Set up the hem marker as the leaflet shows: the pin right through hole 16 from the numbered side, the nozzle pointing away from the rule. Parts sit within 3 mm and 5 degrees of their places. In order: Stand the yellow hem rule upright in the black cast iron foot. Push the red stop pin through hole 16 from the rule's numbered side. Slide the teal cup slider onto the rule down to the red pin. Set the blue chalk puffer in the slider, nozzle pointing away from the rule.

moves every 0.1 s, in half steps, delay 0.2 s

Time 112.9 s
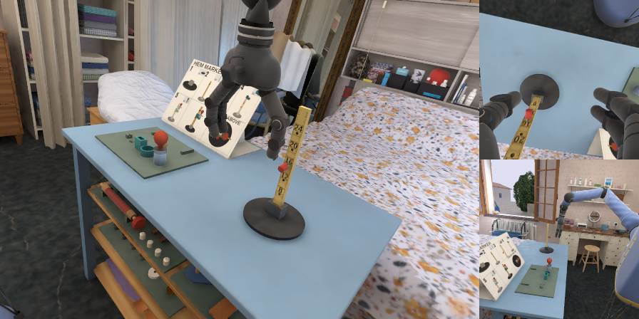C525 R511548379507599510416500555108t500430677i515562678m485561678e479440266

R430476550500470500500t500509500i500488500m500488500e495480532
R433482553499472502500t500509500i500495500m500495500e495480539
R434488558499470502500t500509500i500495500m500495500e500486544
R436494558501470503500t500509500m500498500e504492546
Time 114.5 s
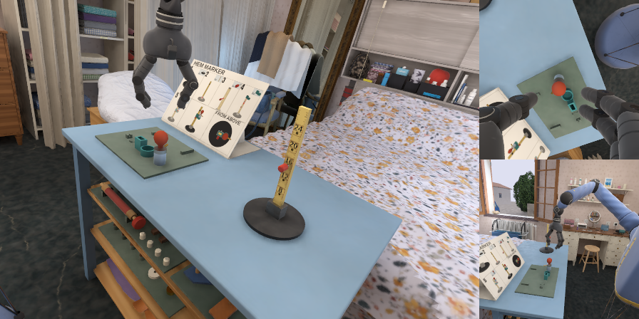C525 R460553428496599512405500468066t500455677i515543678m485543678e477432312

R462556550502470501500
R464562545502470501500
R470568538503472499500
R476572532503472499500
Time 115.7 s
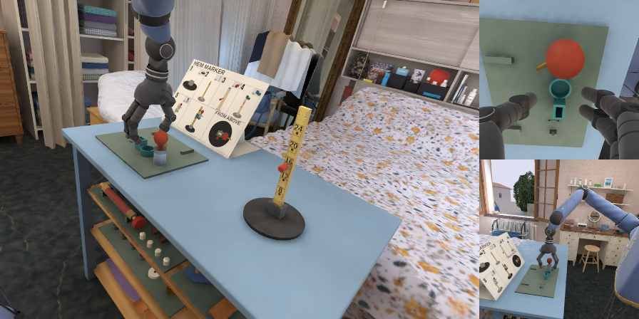C525 R446586447489599509432499426066t500455677i515543678m485543678e479448344

R497526501t500505500i500495500m500495500
R497538501t500505500m500495500
R499540502t500505500i500495500m500495500
R498532499i500498500m500498500
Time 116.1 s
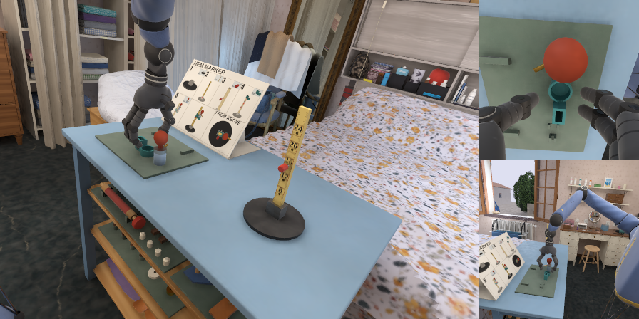C525 R446590447490599509432500426060t500458677i515541678m485540678e479450345

R498522499t500508498i500494499m500494499
R497516501t500501500i500499500m500499500
R497512501t500499500
R497506501
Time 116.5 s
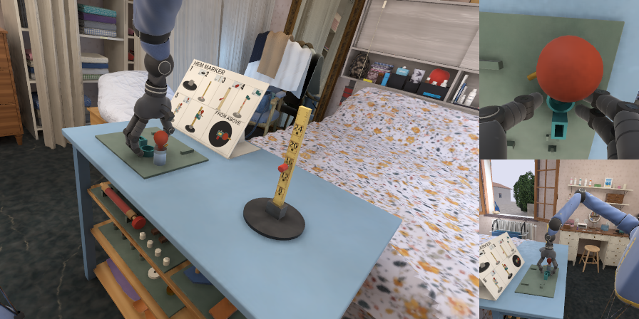C525 R446597447490599509432500426048t500465676i515536678m485535678e481455347

hold
Rt500505500i500496501m500495500
Rt500505500
Rt500505500m500495500
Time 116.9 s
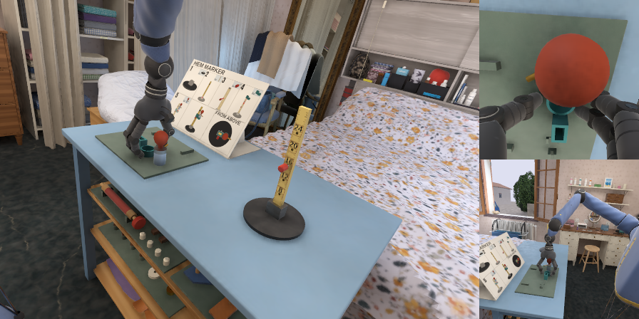C525 R446598447490599509432500426050t500463677i515536678m485535678e481456348

Rt500505500i500495500m500495500
Rt500505500i500495500m500495500
Rt500501500m500495500
Rt500499500i500495500m500500499
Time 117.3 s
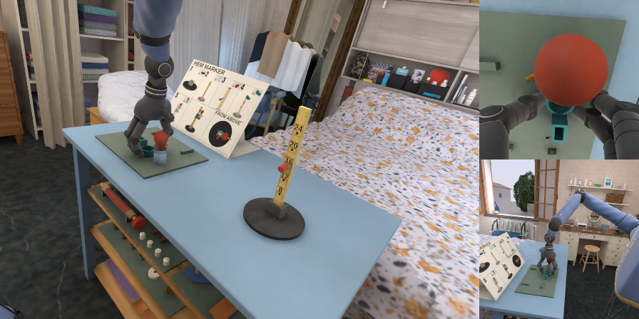C525 R446598447490599509432499426041t500469677i515535678m485530678e481456348

Ri500495500
Ri500495500m500501500
Rt500501500i500499500
Rt500507498i500496499m500495499
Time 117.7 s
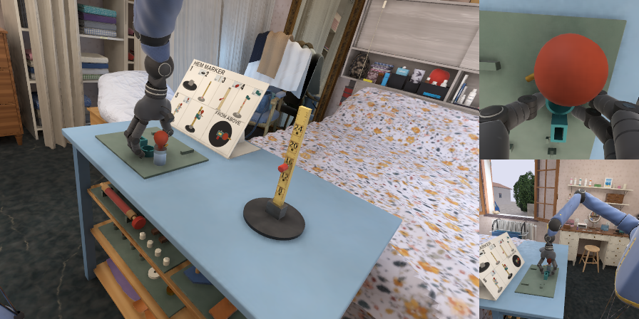C525 R446598447490599509432499426041t500468677i515533678m485530678e481456348

Rt500512497i500491498m500490498
Rt500515495i500488497m500488496
Rt500513496m500488497
R498496499t500513496i500489498m500487497
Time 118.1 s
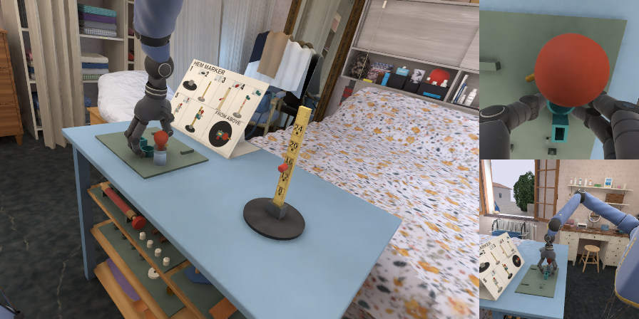C525 R446598447490599509432499426036t500471676i515531677m485529678e481456348

R496486499e496492499
R496474501e493482496
R496460501
R497454501
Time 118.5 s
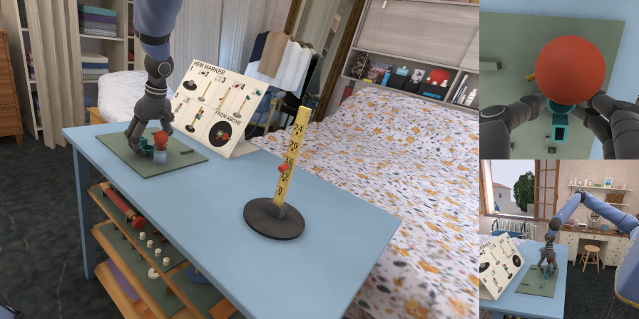C525 R446596447490599509432500426035t500472676i515530678m485529678e481455348

R499458502
R499470502
R497486501
hold
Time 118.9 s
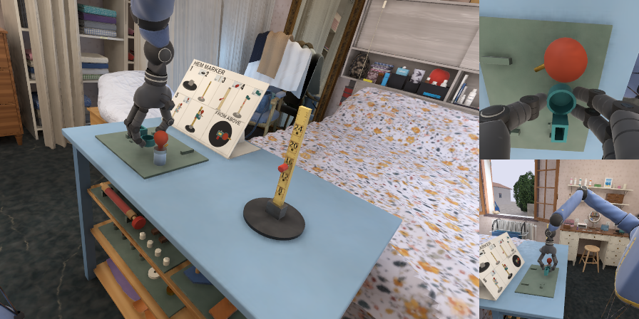C525 R446588447490599509432500426035t500472676i515530678m485529678e479450345

hold
hold
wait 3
R494480498
R491456495501500498500
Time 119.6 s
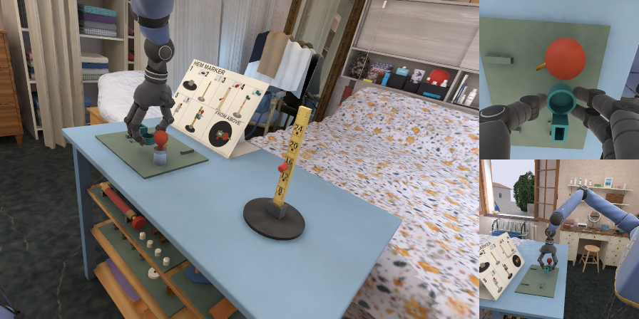C525 R446587447490599509432500426035t500472676i515530678m485529678e479449345

R489428488501500496500e481452475
R491410484499498496500e476440466
R499398478500498494500e475438456
R509398473500500494500e474438445
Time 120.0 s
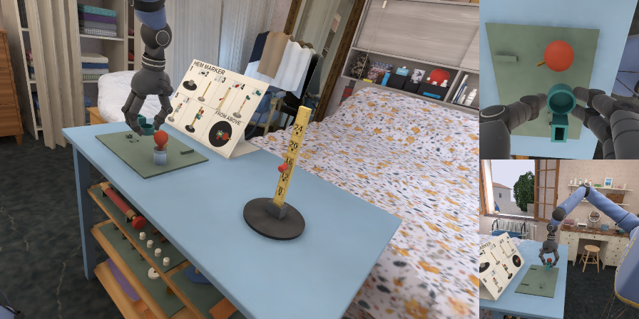C525 R445576445492599510432502426035t500472676i515530678m485529678e477443341

R520400467502500494500e474440438
R529406464502498494500
R541410461500498494500
R548416457500500494500
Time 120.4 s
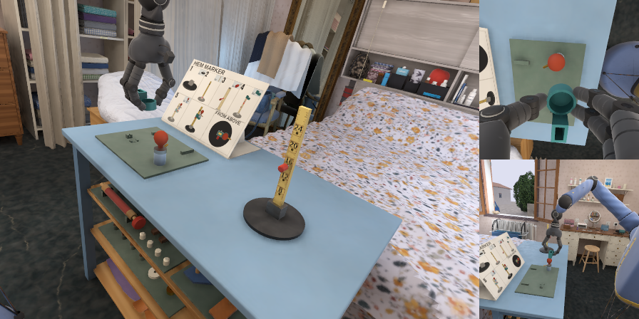C525 R449555439497599512433506426035t500472676i515530678m485529678e471429329

R553424455500500494500e480464434
R560426453501500492500e478464433
R565432452501498492500e482472435
R569438452500498494500e485480438
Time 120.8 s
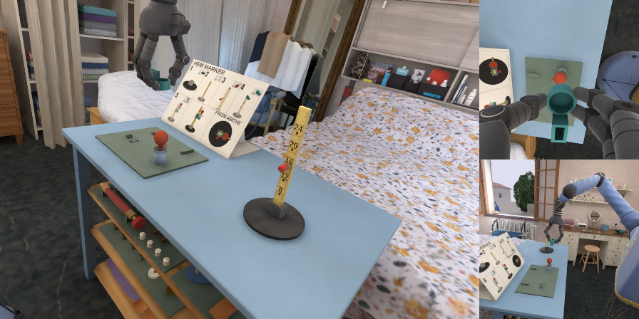C525 R460537429501599513434510426035t500472676i515530678m485529678e466419313

R574444451500500494500e486484440
R576448452501500492500e487486445
R578454451501500492500e488490447
R578458451501500492500e491494451
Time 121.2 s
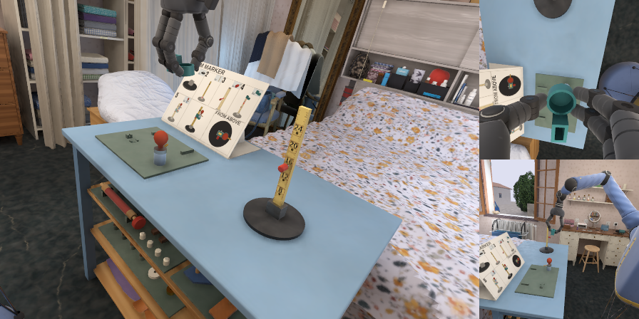C525 R479523417506599515435515425035t500472676i515530678m485529678e462413296

R583462450501500492500e492496455
R586464451501500492500e495498458
R584472451501498492500e498504461
R586474451501498492500e504510463
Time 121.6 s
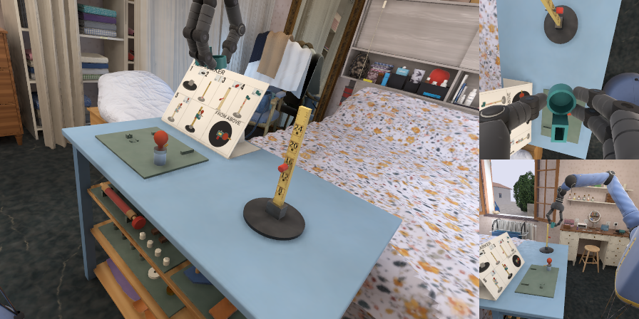C525 R495516407510598516436519425035t500472676i515530678m485529678e460412287

R588478452501500492500e524530462
R588484454501500490500e529534465
R592492453501500490500e519526470
R589494456501500492500e524532474
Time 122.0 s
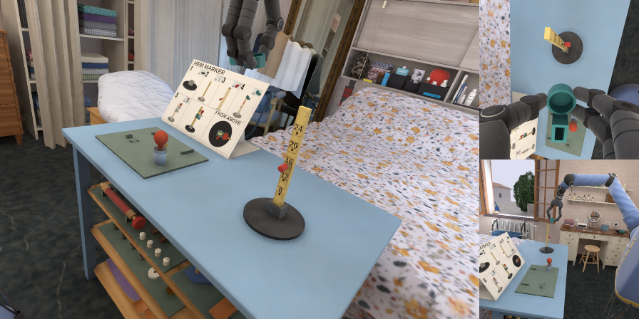C525 R515511396515597517438523425035t500472676i515530678m485529678e462415278

R590502459501500492500e536546476
R591514461501500492500
R579528472
R561534483
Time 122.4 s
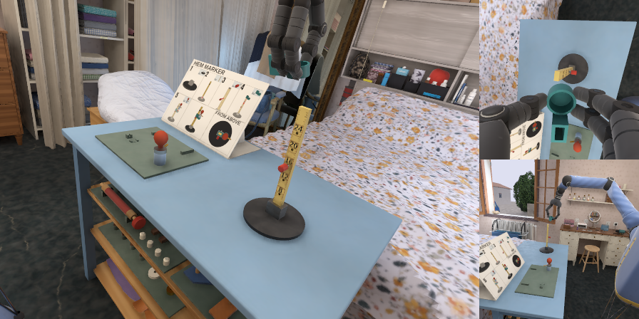C525 R536511386520596519440527425035t500472676i515530678m485529678e467422272

R536534493
R517528499e525532496
R504516501
hold
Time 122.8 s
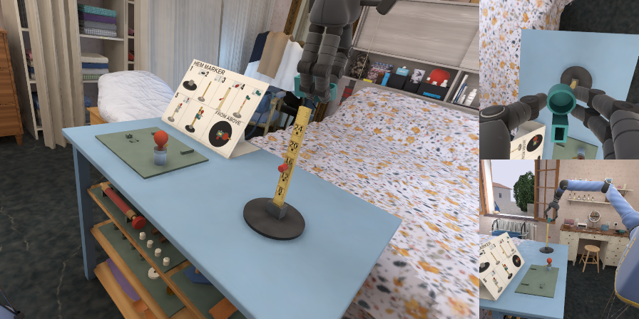C525 R548519382521596519440528425035t500472676i515530678m485529678e472428272

hold
hold
hold
hold
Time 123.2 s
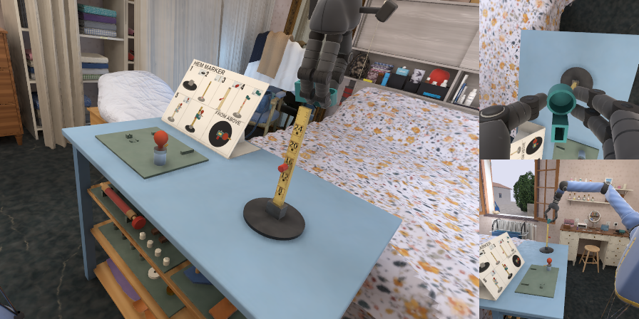C525 R548520382522596519440528425035t500472676i515530678m485529678e473430271

R497496501
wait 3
R496498501
R496504501
R498508499503500499500
R498508499
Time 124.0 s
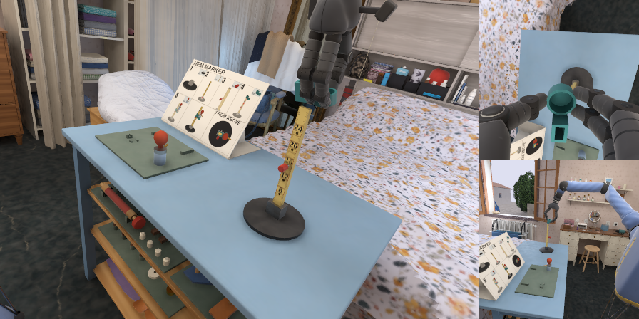C525 R548520382522596519440528425035t500472676i515530678m485529678e473430271

R498506499
R497504501
R497504501
R499502502
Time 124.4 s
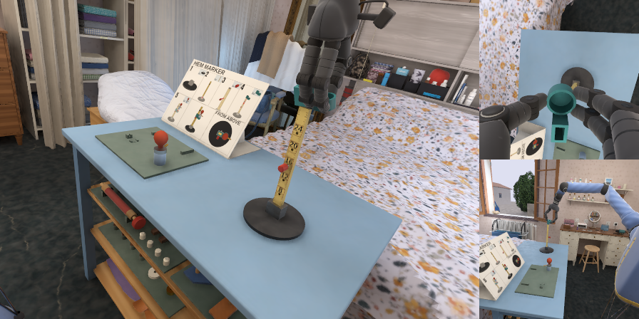C525 R548523382522595520441529425035t500472676i515530678m485529678e474432270

R502500501
R504498501
R506498502
R506500502497502508500
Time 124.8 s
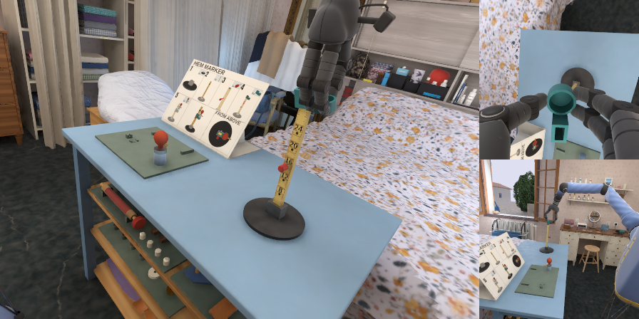C525 R549524382522596520441529425035t500472676i515530678m485529678e475433270

R506502502494502519500
R507504504489502526500
R506506506489502526500
R504508506492502525500
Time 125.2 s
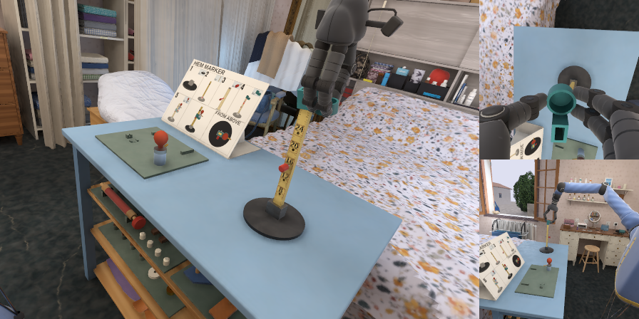C525 R551525382513598517437521425035t500472676i515530678m485529678e476433275

R504506501493502521500
R501506503494502517500
R499508502495502515500
R499508502494500511500
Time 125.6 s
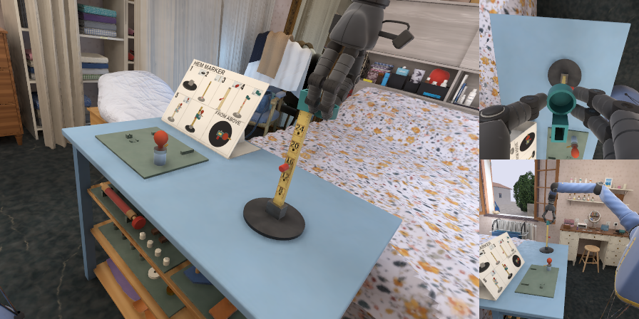C525 R552527383496599511434505425035t500472676i515530678m485529678e479434290

R497508503496500505500
R495508502
R494508500
R494506498500500500500
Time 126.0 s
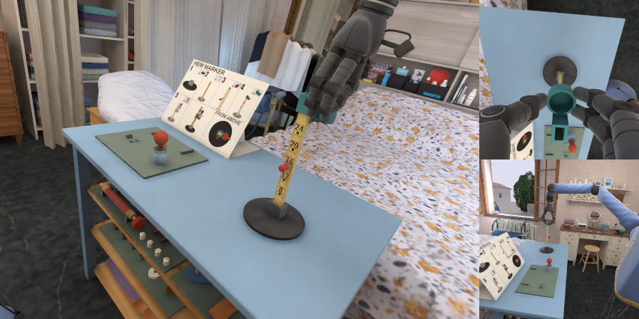C525 R552529383489599508433499425035t500472676i515530678m485529678e480435298

hold
hold
hold
R497496501
hold
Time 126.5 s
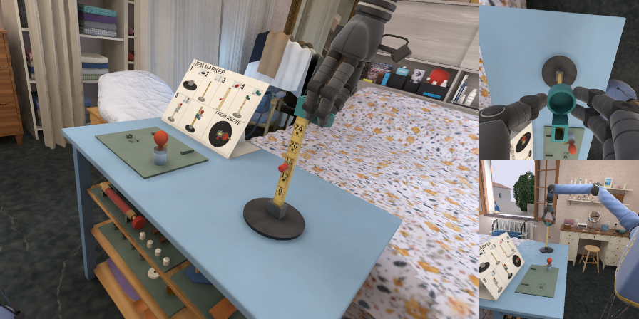C525 R552531383489599508433499425035t500472676i515530678m485529678e481436297

hold
Rt500512497m500487496
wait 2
R496512499
R496532499
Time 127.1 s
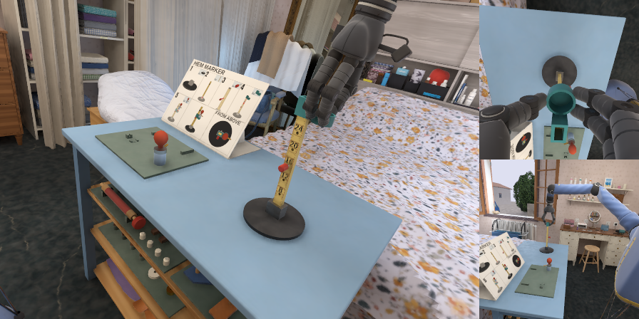C525 R552531383489599508433499425035t500471676i515530678m485528678e481436297

R497550501
R497558503
R495560502500498500500e519532500
R496558501
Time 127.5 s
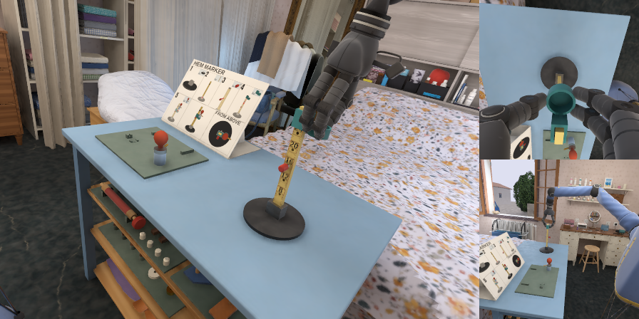C525 R552539383489599508433499425035t500471676i515530678m485528678e483439295

R496558501500500500500
R496556499
R498542499
R497526501
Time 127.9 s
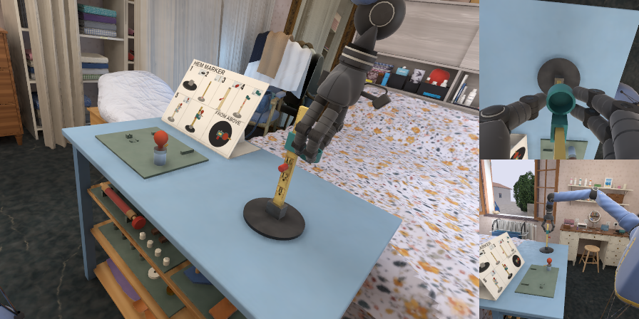C525 R551553383489599507434498425035t500471676i515530678m485528678e486446294

R496514501
R496510501
hold
hold
